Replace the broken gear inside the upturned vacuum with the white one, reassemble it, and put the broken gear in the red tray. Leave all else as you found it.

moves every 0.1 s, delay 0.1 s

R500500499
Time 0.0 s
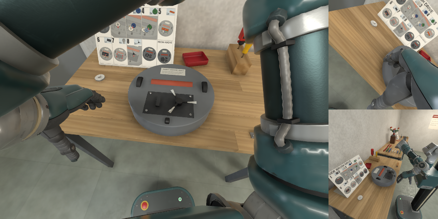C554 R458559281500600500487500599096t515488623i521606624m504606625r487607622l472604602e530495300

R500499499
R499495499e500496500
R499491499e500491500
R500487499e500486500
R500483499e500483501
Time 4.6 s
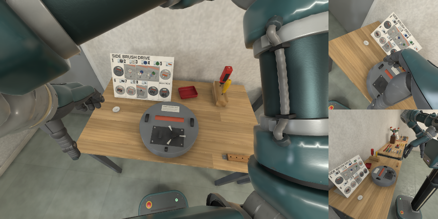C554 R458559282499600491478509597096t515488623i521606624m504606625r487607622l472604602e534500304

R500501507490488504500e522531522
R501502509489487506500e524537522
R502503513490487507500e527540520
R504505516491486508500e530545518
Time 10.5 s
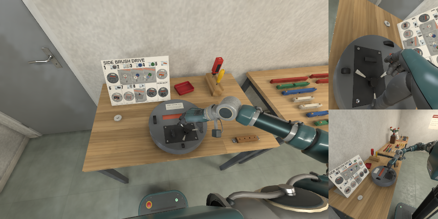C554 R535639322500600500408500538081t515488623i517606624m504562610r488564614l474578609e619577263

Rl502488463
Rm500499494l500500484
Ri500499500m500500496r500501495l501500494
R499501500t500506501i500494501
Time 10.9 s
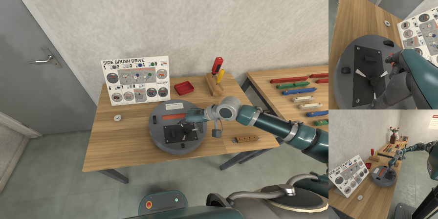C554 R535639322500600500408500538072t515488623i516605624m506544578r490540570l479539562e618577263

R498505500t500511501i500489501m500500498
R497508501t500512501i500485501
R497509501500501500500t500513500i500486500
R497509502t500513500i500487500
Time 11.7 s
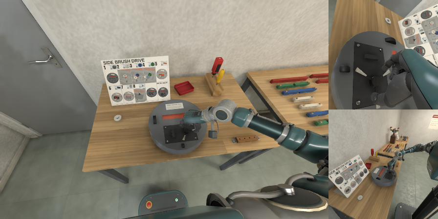C554 R534646324500600500408500539034t515512624i516579625m506544574r490540566l479539559e616581264

R497511502t500503500
R498513501t500501500i500498500
R499514500t500508499i500490499m500500499r500500498l500501499
R499511499t500502500i499500500m501500500r500499500l500501500
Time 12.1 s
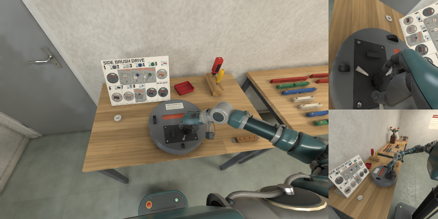C554 R533651325500600500408500540031t515515624i516577625m506544574r490540566l479539559e615585265

Rm500500501
Rm500500501r500500501l500500501
Rt500499500i500500501
Rt500505500i500495500
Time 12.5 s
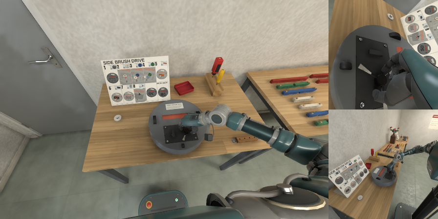C554 R533654325500600500408500540028t515517624i515577625m506544575r490540566l479540559e614586265

hold
Rt500505500i500493499
Rt500504500i500495500
Rt500504500i500495500
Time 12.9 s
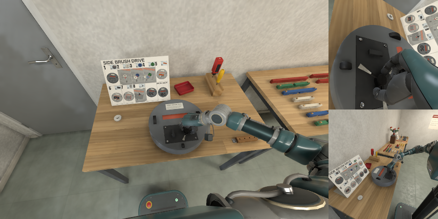C554 R533654325500600500408500540020t515522624i515571625m506543574r490540566l478539560e614586265

Rt500504500i500496500
Rt500504500i500495500
Rt500504500i500495500
Rt500504500i500495500
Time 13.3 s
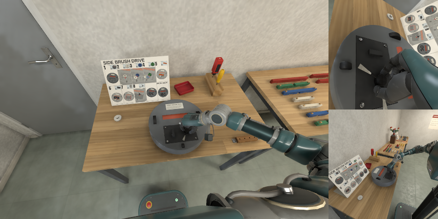C554 R533654325500600500408500540013t515526624i515566625m506543574r490540566l478539560e614586265

Rt500501500i500499500
Rt501517495i503483494m500500498r500500498l501500499
Rt503533486i506468485m500500497r500500497l501500497
Rt505542479i508460477m500500497
Rm500500497r500500497
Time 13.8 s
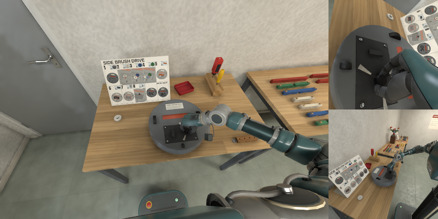C554 R533654325500600500408500540009t515529624i516563625m506544573r490540565l479540559e614586265

Ri508460477m500500497r500500497l500500498
Rm500500497l500500498
Rm500500497r500500497l500500498
Rm500500497r500500497l501501498
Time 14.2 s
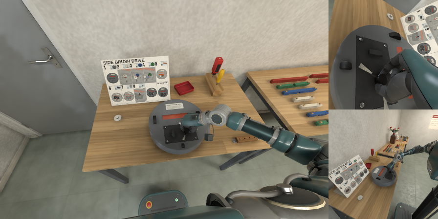C554 R533654325500600500408500540007t515531624i516563625m506544569r490540561l479540555e614586265

hold
Rm500500497r500501497l500501498
hold
R499498499
R499496499m500501498r500501499l500501498
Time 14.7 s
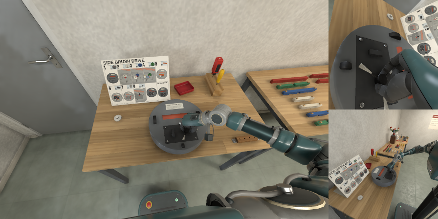C554 R533654325500600500408500540007t515531624i516563625m506544565r490540558l478541553e614586265

R499494499
R499493499
R499491499r499501499
R499493498
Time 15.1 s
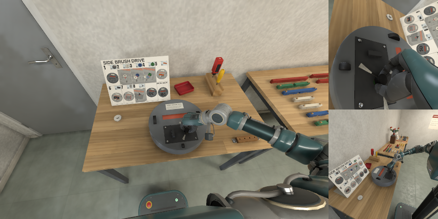C554 R533652325500600500408500540008t515531623i516563625m507545563r490541557l478542551e615585264

R499493498
R499493499
R499495499
hold
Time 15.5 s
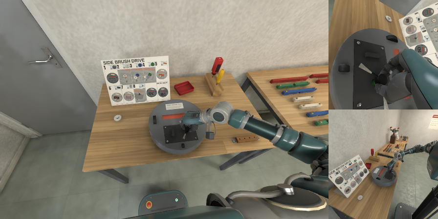C554 R533649325500600500408500540008t515531623i516563625m507545563r490542556l478542551e615584265

hold
R497499498
R490496496t505533485i507465482r500501500
R480494493t504528488i506469486
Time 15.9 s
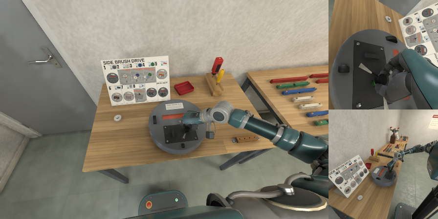C554 R532648325500600500408500540008t515531624i516563625m507545563r490542556l478542551e615584265

R466495490t503525490i505472488
R455497486t502524492i505475490
R450498485t501522492i504476491
R449498485t502521493i504478492
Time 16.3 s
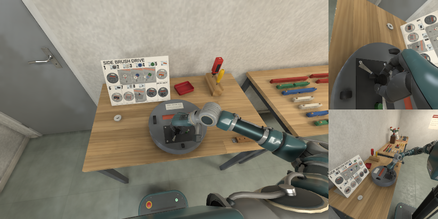C554 R517647321500600500408500540009t516530624i515563625m507545563r490543556l478542551e610591269

R448499484i504479492
R449500484t502519494
R449499484t501519494i503479492
R450500484i502480493
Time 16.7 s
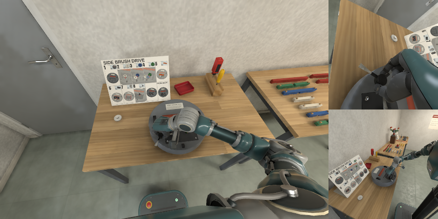C554 R496647315500600500408500540009t516529624i516563625m507545563r490543556l478542551e596605276

R453505485
R458513488
R470527491t501519494
R481540493
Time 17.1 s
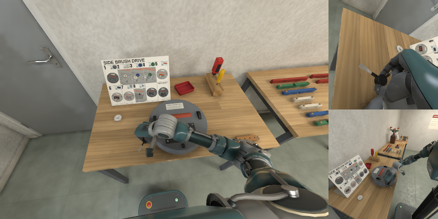C554 R477650309500600500408500540009t516529624i515563625m507545563r490543556l478542551e578616280

R487545495
R490542497
R494532497
R497522498
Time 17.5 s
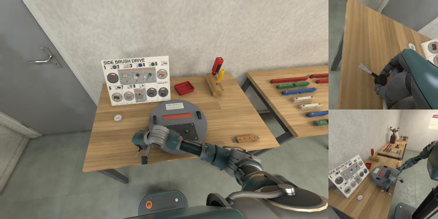C554 R472668308500600500408500540009t516529624i515563625m507545563r490543556l478542551e572622275

R498513499
R499508499
hold
R500501499
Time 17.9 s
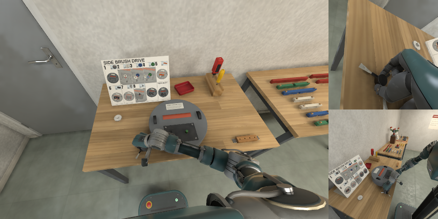C554 R471674308500600500408500540009t516529624i515563625m507545563r490543556l478542551e571623273

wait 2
Rt501514496i502485495
Rt500505499i501495499
Rt500499500i500501500
Rt500499500i500501500
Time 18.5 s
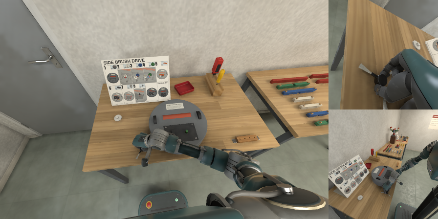C554 R472674308500600500408500540011t516528624i515563625m507545563r490543556l478542551e572623273

Rt500498500i500502500
Rt500498500i500502500
Rt500495500i500506500m500500502r500499501l500499501
Rt500493500i500508500m500500504r500497503
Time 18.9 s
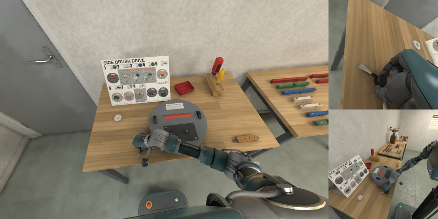C554 R472674308500600500408500540014t515526624i515566625m507545563r490543556l478542551e572623273

Rm500500506r500498506l501498505
Ri500504500m500500506r500500505l501499504
Rm500500506r500500504l501499506
Rm500499505
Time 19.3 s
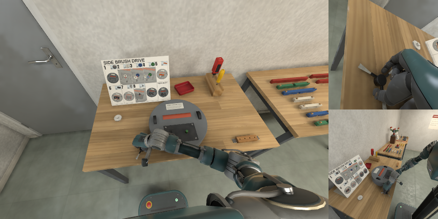C554 R472674308500600500408500540024t515520624i515574626m507545570r490541562l479540555e572623273

R499499499r500500502l500499504
R499493499r500500502l500500502
R500484499r500500502l500500501
R502474499r500500502
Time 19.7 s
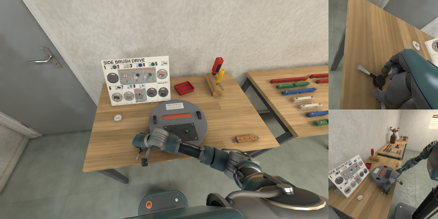C554 R471672308500600500408500540024t515519624i515574626m507544574r490540564l478539559e572623273

R504465499
R507457500
R509455500
R508460500
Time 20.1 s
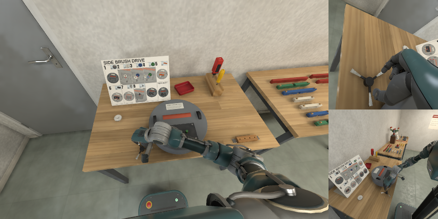C554 R474656308500600500408500540024t515519624i515574626m507544574r490540566l478539559e574620276

R506470500
R503483500
hold
hold
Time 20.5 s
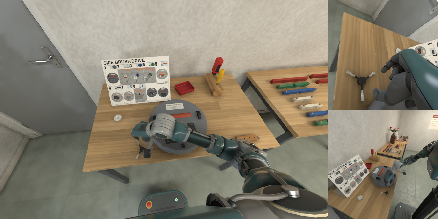C554 R476645308500600500408500540024t515519624i515574626m507544574r490540566l478539559e576617280

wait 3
Rt500496501i500505501m499500505r500500501
Rt499487502i502515502m499501521r500498512l501498506
Rt500477500i502521500m497529544r499508538l501500525
Rt500474498i504521499m498555545r495543554l497523546
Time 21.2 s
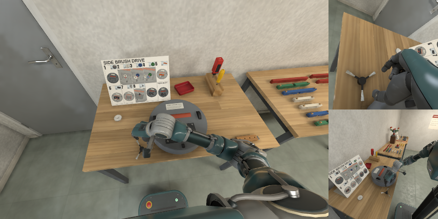C554 R476646308500600500408500540032t515515625i515581627m506543581r490539569l479539561e576617280

Rt500480497i505517497m499553528r498566541l492558539
Rm500534508r499551518l492563517
Rm500517500r501525501l497539499
Rr500511498l500516493
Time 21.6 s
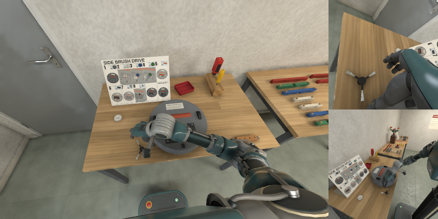C554 R476646308500600500408500540096t515488623i521604625m504598626r487596623l472588609e576617280

R500499500t500503501i500494501m500497499r500501498l501493503
R506497505500502500500t500508502i500488501m500489500r500493499l500494503
R514494513500505500500t500511502i500485501m500488500r500489500l500496502
R524491523500508500500t500512501i500495500m500495500r500495500l500498501e520486503
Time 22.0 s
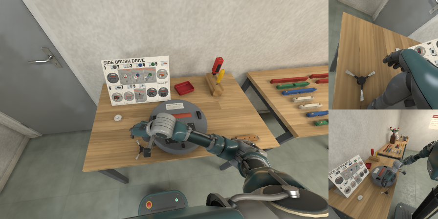C554 R478645309500600500409500541094t515490624i521599625m504599625r488600622l472595607e577616280

R532488532500510500500t500510500i500496500m500495500r500495500l500497501
R536486537500511500500t500499500i500499500m500499500r500496500
R537485537500512500500t500504501i500494500m500496500
R537484537500512500500t500502500i500499500
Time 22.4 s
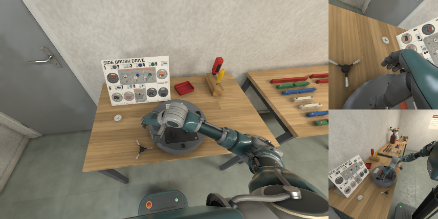C554 R490640322500600500415500553074t515502625i521590626m504592625r488592622l472591608e586610281

R538485537500512500500t500505500i500498500m500498500
R538485538500512500500t501511500i499496500m500498500
R537485538500512499500t500498499i500501500m500499500
R537485537500512499500t500499500i500499500m500499500
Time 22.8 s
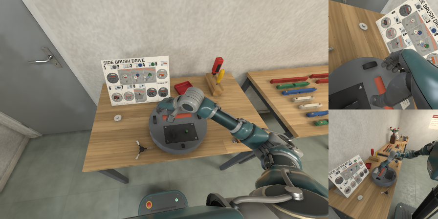C554 R507634338499600499426500567066t515507625i521587626m504590625r488590622l472591608e594602281

R537485537501512500500t500495499i500503500m500501500
R537484537501512500500
R538485537500512499500i500502500
R538485537500512499500
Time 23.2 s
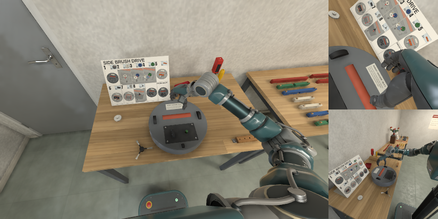C554 R523628355499600500439500579069t515505625i521588626m504589625r488590622l472591608e598596282

R537485537500512500500
R537484537501513500500
R537484537501513500500
R537484537500512499500
